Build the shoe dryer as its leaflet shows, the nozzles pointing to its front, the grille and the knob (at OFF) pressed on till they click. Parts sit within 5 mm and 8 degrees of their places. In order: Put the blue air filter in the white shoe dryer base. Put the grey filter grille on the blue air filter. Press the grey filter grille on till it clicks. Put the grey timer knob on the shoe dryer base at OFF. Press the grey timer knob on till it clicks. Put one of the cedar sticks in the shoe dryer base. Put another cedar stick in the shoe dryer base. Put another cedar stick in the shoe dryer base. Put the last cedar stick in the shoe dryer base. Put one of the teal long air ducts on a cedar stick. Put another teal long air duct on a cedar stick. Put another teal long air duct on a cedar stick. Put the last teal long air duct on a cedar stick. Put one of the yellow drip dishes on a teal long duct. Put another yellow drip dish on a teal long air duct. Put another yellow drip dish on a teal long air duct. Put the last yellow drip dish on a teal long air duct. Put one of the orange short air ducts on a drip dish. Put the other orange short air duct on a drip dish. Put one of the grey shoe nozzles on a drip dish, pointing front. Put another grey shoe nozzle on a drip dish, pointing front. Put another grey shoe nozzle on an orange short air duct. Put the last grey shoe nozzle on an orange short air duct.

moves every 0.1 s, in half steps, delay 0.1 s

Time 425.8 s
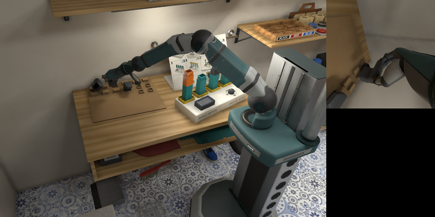C538 R433690562476567570405498469039t516520624i523573625m506574625e540610504

R502436416494492499500
R500436419492492499500
R500440421492494499500t502531490i499484496
R501446427494494499500
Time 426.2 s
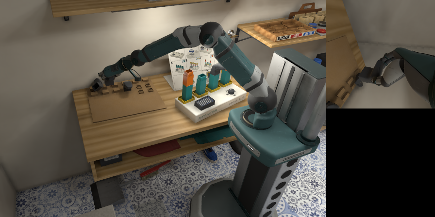C538 R433676544472570565407496464039t516520624i523574625m506574625e547599495

R501458445496494499500
R499470462496496499500
R499486482
hold
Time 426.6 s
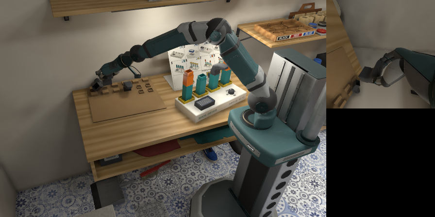C538 R433668533470573562408496461039t516520624i524573625m506574625e551593490

Rt501531491
hold
hold
hold
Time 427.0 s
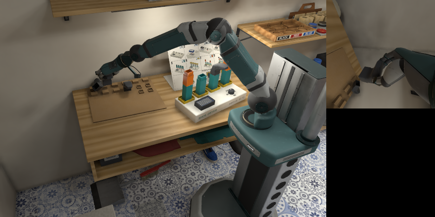C538 R433668533470573562408496461039t515520624i524573625m506574625e551593490

Rt502529492i498486497m500485496 B498500500
B493500500
R502498500 B486500500
B478500500
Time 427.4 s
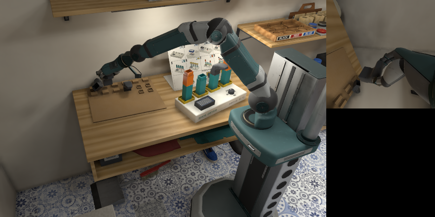C538 R436668534470573562408496461039t514520624i523573625m506574625e554593491

B471500500
B464500500
B458500500
B452500500
